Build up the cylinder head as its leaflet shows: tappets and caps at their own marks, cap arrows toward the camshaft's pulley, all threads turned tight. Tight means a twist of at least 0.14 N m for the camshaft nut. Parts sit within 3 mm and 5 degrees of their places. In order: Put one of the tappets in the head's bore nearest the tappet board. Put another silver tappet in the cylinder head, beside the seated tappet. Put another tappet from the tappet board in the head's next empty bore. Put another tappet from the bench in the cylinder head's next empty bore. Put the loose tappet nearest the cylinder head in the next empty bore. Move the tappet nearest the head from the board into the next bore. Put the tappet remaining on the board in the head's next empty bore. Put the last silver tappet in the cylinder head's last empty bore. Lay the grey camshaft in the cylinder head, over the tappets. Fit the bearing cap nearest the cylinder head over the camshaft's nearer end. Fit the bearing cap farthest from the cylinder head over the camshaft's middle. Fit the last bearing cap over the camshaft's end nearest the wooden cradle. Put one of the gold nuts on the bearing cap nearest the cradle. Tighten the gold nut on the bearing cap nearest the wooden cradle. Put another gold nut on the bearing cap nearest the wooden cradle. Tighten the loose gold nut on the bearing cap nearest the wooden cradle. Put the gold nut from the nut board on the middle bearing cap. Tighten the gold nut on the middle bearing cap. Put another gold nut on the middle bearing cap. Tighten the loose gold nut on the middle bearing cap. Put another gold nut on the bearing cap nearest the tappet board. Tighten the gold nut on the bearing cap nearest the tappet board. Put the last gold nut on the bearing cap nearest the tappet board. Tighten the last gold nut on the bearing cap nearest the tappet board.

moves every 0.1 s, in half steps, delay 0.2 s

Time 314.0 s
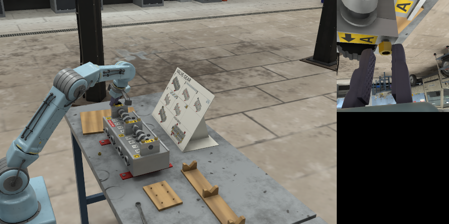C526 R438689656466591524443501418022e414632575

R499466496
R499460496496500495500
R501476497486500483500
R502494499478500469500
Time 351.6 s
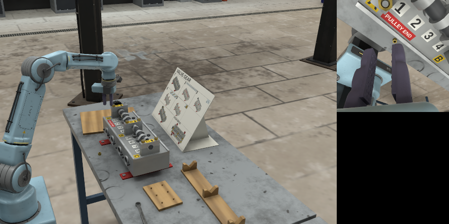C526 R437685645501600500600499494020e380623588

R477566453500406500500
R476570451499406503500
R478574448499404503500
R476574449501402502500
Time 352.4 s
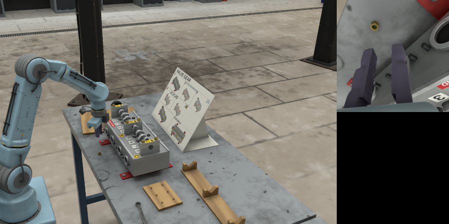C526 R428713623500600500518500598020e382617574

R493522485500470500500
R499506496
hold
hold
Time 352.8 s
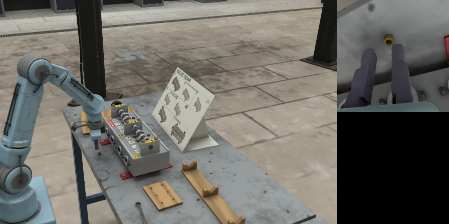C526 R425723617500600500476500597020e384617573

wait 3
R501502502
hold
R500500500
hold
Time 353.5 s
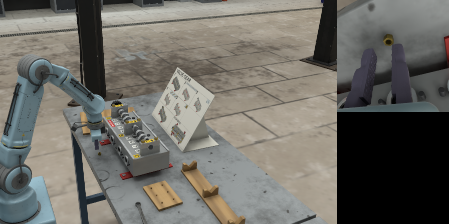C526 R425723617500600500475500597020e384618573

hold
R505514503500496500500
R512534505500488500500
R514544504500488500500
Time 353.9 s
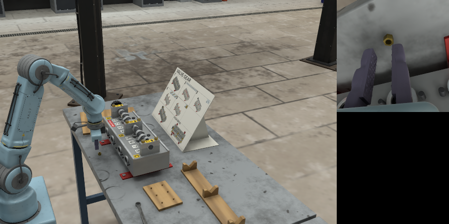C526 R425723617500600500475500597020e384618573

R508538500500494500500
R501524497
R499512498
R500502500
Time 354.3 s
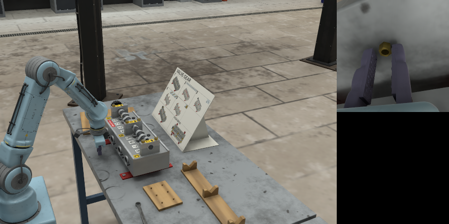C526 R427732618500600500469500595020e389621577

hold
R500500500500500500480
hold
hold
hold
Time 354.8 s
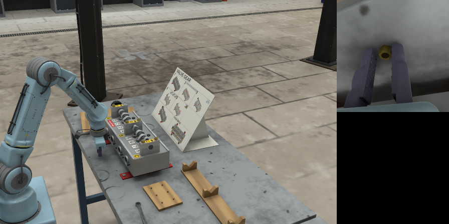C526 R427732618500600500469500595019e390621578

hold
R501484502500496500500
R503460503500494500500
R508436512500482500500
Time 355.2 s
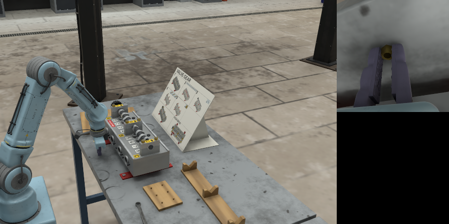C526 R427732618500600500469500595012e390621578

R515418527500464500500
R519406534500452500500
R522396537501448502500
R524394538501444502500
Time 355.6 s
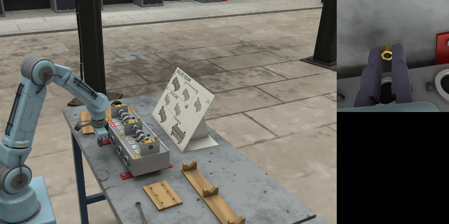C526 R429719620500600500455500589012e386618573

R526396542500442500500
R528402550500432500500
R532420557500420500500
R539444563500408500500
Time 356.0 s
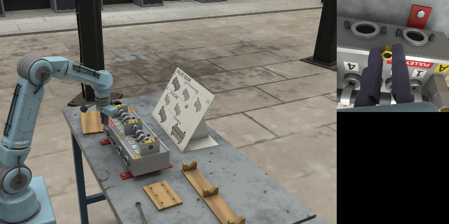C526 R434696629500600500422500563012e385617570

R537472566501404502500
R538492568501404502500
R540502567502404499500
R539504565502404499500
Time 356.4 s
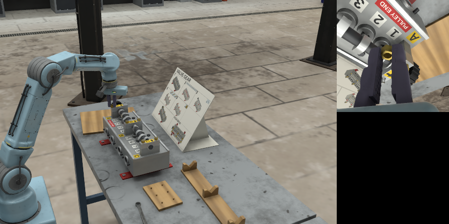C526 R441683641500600500400501503012e393622577

R536502562500410500500
R531508553500424500500
R521516542500440500500
R512514524500466500500
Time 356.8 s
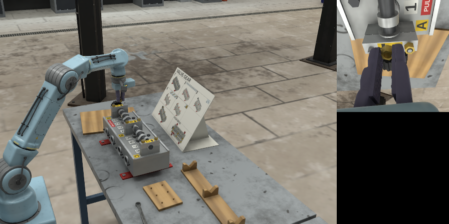C526 R449683655501600500422501438012e405632587

R505506509502486499500
hold
hold
R500502500
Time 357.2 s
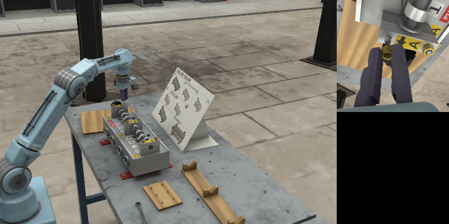C526 R452685661501600500443501418012e409638592

R500508500
R500516500
R500522500
R500520500
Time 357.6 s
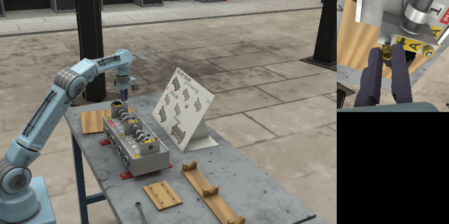C526 R452686661501600501444501417012e409638592

R498512501
hold
hold
R498502501499518503500
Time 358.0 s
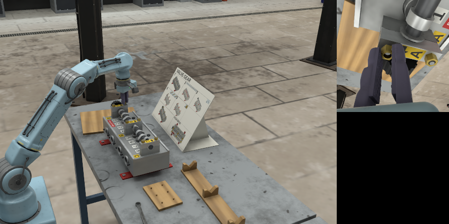C526 R453689661502600501443502418012e409638592

R498500501499540503500
R497500503499568503500
R497500503498592501500
R497500505498602501500
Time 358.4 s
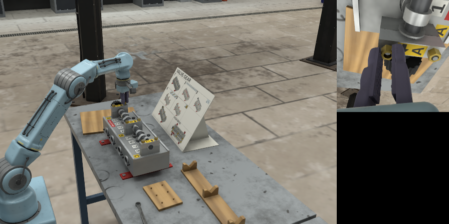C526 R452689661500600500428501431012e409638592

R497500505499602498500
R500500506499604498500
R500500506497606499500
R502500506497606499500
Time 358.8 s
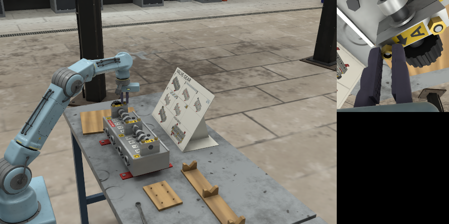C526 R452689662500600500400500500012e406638595

R504500505499604498500
R504500505499606498500
R506500505499608498500
R507500502499610498500
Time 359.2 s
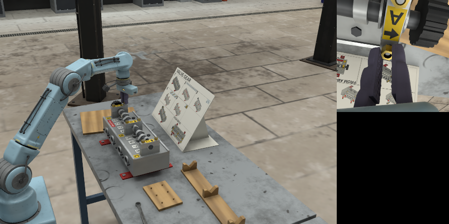C526 R452689663500600500430500572012e403639598

R507500502499612498500
R506500500499610498500
R508500498499610498500
R508500498500610500500
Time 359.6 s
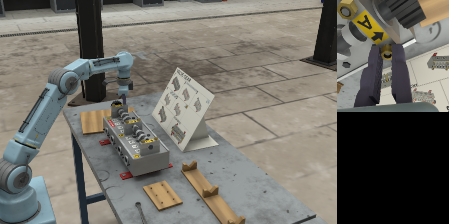C526 R453689664500600500506500600012e400640602

R507500496500610500500
R506498494499612498500
R505498494497612499500
R504498492499610498500
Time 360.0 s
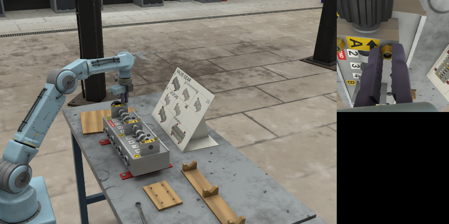C526 R454689664500600500578500563012e398641605

R502498493499608498500
R501498491499612498500
R500498492499608498500
R500498494500590500500
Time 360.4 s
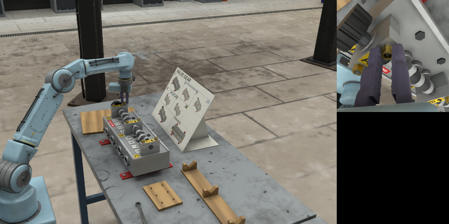C526 R455689663500600500599500484012e395642608

R501498496500564500500
R501498496499536498500
hold
hold
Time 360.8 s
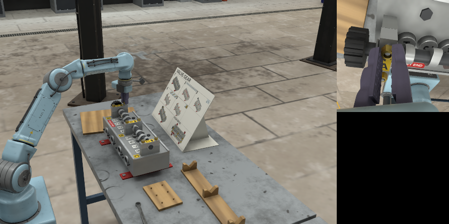C526 R454689662500600500573500432012e391643611

R501498497500500500510
R501498497500500500508
hold
hold
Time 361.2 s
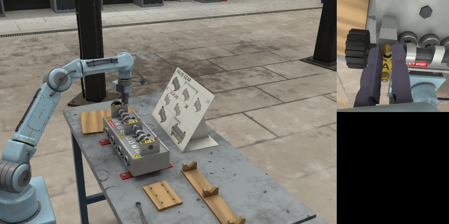C526 R454689662500600500570500429015e391643611

hold
R502500499500488500500
R504502499500472500500
R506502498500444500500
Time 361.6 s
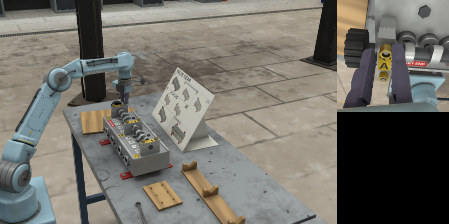C526 R455689661500600500571500430020e391643611

R505502503500414500500
R502500508500396500500
R501500510501392502500
R501500510499392503500
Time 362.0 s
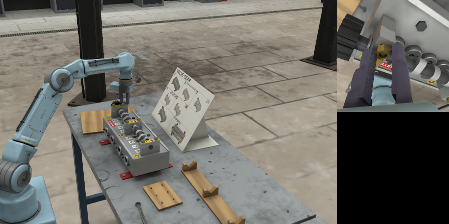C526 R456690662500600500596500473020e393642609

R499500509500390500500
R495500510500392500500
R494500506501392502500
R494502506501392502500
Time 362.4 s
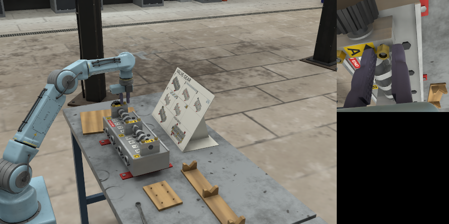C526 R455689664500600500585500552020e398642606

R491500505500394500500
R490500503500392500500
R490500501501392502500
R491500499501390502500
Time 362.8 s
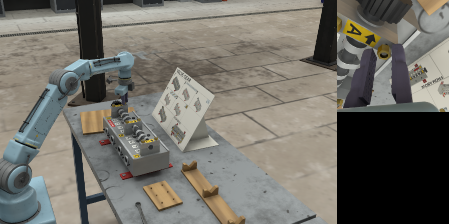C526 R454689665500600500520500598020e400641604

R491500497500392500500
R492500494500390500500
R492498494500390500500
R494500494501392502500
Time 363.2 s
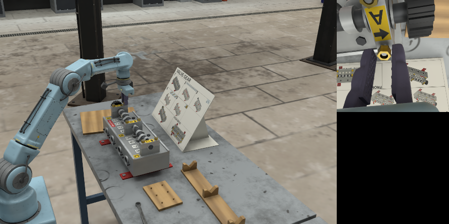C526 R452690664500600500442500581020e402640600

R497502490501392502500
R499500490500392500500
R500498492502394499500
R502500493501396502500
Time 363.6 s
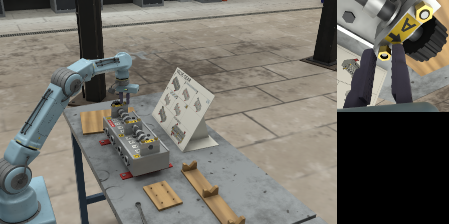C526 R451689663500600500401500513020e405638596

R503500491501398502500
R504500492501398502500
R506500494503396501500
R508502498502406499500
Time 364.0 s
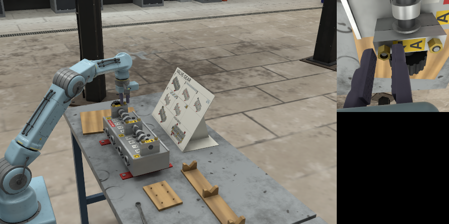C526 R451689661500600500421500439020e408638593

R506500500500430500500
R505500503500456500500
R503502503500482500500
hold
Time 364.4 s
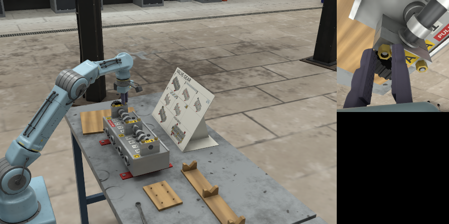C526 R453689661500600500470500405020e411638591

hold
hold
R500498500500500500480
hold
R500500500
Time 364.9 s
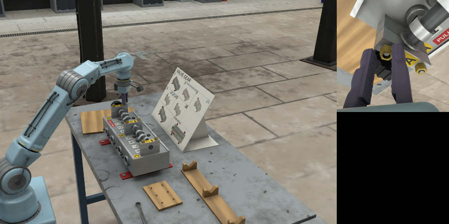C526 R453690661500600500474500403020e411639591

hold
hold
hold
R499500498500506500500
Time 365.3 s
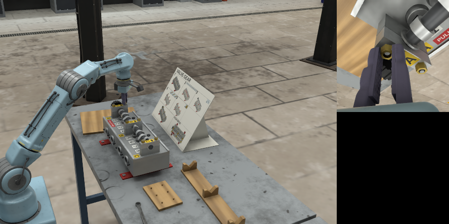C526 R453689661500600500475500403012e411639591

R498500501500522500500
R498500501500546500500
R496500501500576500500
R497500503498596501500
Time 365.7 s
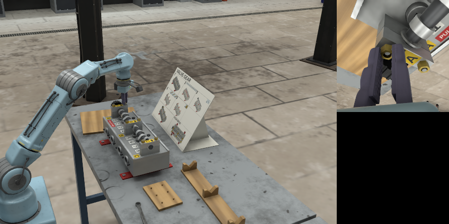C526 R453689661500600500463500407012e411639591

R497500503497604499500
R497500505499602498500
R499500504499602498500
R499500504497604499500
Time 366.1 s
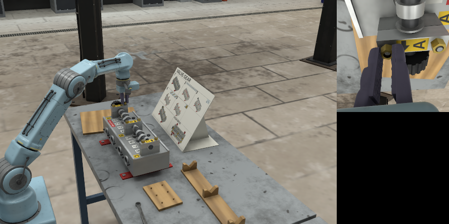C526 R452689662500600500411500454012e408638593

R501500504497604499500
R501500504499608498500
R503500503499608498500
R505500503497606499500
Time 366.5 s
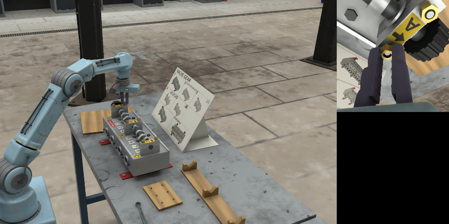C526 R452689663500600500405500531012e405638596

R505500503498608501500
R507500502499610498500
R506500500499608498500
R506500500499608498500
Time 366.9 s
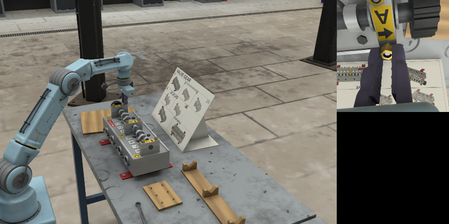C526 R452689664500600500457500590012e402639600

R506500498498608501500
R507500496498608501500
R507500496499610498500
R505500494499608498500
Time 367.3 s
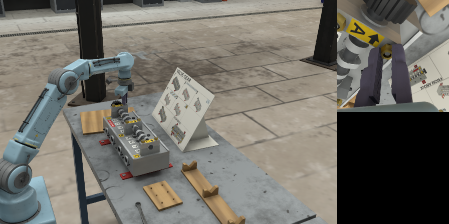C526 R454690664500600500537500593012e400641603

R505500494499608498500
R504500492499606498500
R502500493499608498500
R502500493500610500500
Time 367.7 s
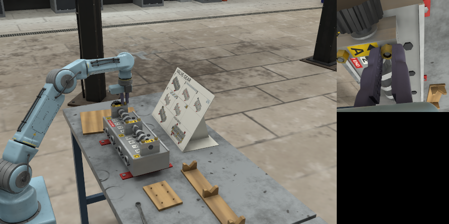C526 R454690663500600500593500537012e397641606

R500500494500608500500
R500498494497602499500
R500498494499580498500
R501498496499552498500
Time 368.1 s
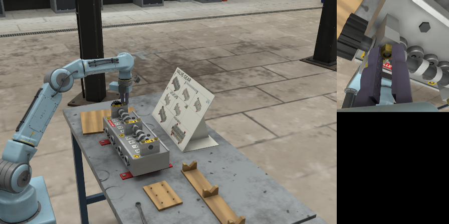C526 R454690662500600500590500457012e393642609

R501498497500526500500
hold
hold
R502498499499498498510
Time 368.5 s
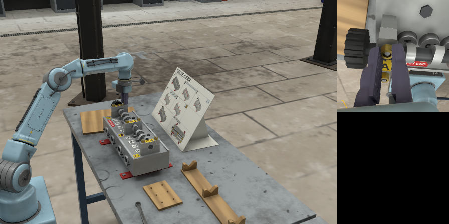C526 R454690662499600500571501429012e391643611

R501498497499498498508
hold
hold
R501500502500496500500
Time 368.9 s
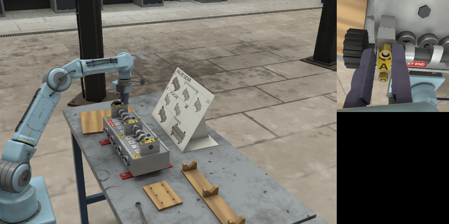C526 R454690661500600500571500429020e390643611

R504500499500482500500
R508502498501462502500
R507500502501432502500
R504500507501406502500
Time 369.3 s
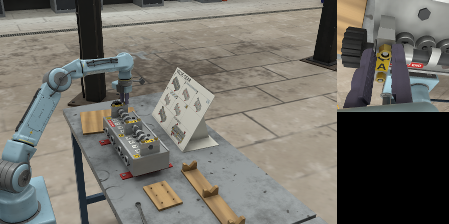C526 R455690661500600500577500437020e391643611

R500500508500396500500
R501500510500390500500
R499500511501390502500
R499502509501390502500
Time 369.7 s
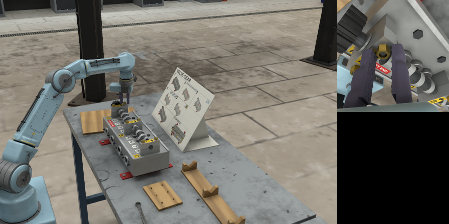C526 R456690662500600500600500501020e395642608

R494502508500390500500
R492500507500394500500
R493500504501392502500
R492500502501392502500
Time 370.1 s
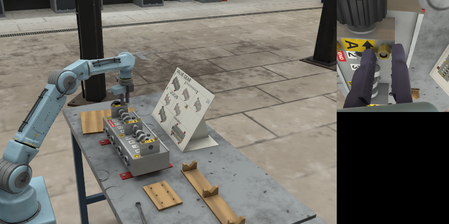C526 R455690664500600500566500575020e399642605

R490500503500392500500
R490500501500394500500
R491500499500390500500
R492500496500392500500
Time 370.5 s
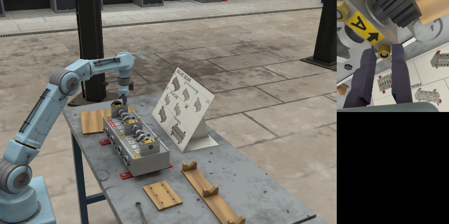C526 R453690665500600500492500600020e401641603

R492500494501394502500
R493500492501390502500
R493500492500390500500
R496500493500392500500
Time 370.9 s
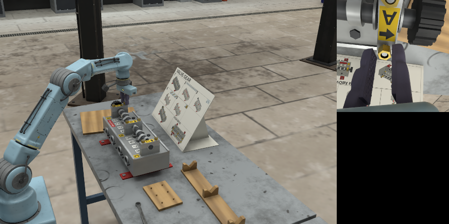C526 R451690664500600500421500562020e403639599

R500500492501394502500
R501500491501396502500
R501500491500398500500
R503500491502396499500
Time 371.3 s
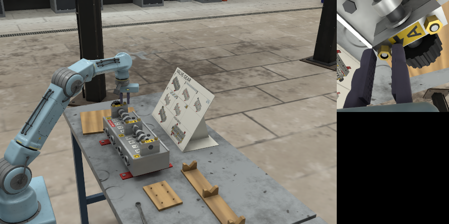C526 R451690662500600500401500486020e406638595

R506500492501396502500
R506500494501398502500
R506500500501416502500
R507500502500440500500
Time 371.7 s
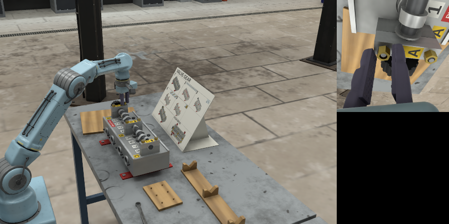C526 R452690660500600500440500420020e409638592

R504500505500468500500
R501500502
R500500500500498500500
hold
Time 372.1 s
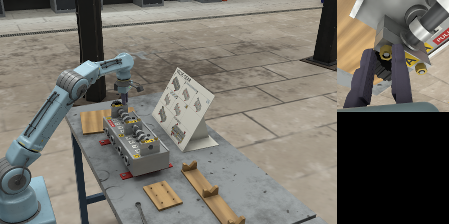C526 R453690661500600500474500403020e411639591

R500500500500500500480
hold
hold
hold
